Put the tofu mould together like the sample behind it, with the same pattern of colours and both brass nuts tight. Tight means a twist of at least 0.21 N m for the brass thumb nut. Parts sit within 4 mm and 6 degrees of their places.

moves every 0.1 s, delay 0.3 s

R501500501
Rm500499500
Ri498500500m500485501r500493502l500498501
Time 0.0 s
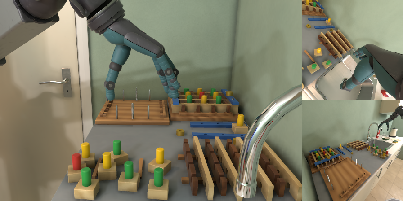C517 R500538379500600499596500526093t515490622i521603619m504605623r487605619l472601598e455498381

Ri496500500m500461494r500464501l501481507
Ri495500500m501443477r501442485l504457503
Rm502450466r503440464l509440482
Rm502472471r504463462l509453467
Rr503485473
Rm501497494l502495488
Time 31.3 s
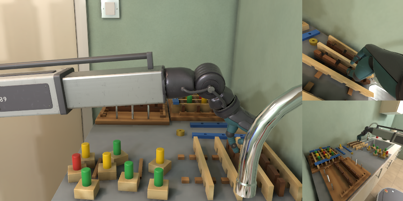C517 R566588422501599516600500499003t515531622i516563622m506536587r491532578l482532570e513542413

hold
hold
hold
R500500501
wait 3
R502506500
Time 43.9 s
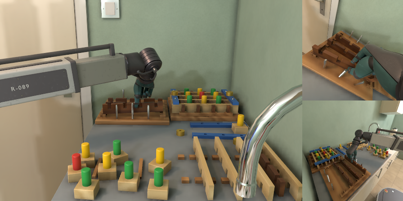C517 R491589522482598502499498600000t515538622i516560622m507532570r492529564l483531556e482544482

hold
R501497499
R501495499
R502497499499503501500
R502500500498505502500
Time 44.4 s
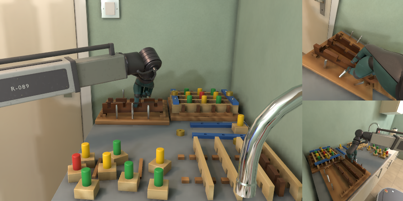C517 R491589522482598502499498600000t516537622i516560622m507532570r492529564l483531556e481543482

R502502500498504501500
R501502499499502500500
R500503499
R500504499
R500505499
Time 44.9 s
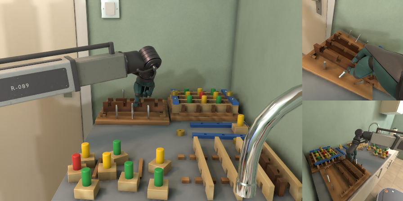C517 R491588522480598500504501600000t516537622i516560622m507532570r492529564l483531556e481542483

R500505499
R500505499
R501505499500500501500
R501500499500500500500
hold
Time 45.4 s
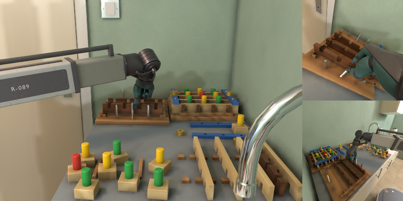C517 R491591522480598500505501600000t516537622i516560622m507532570r492529564l483531556e480544482

R500499500t500511496
hold
hold
hold
R501499499
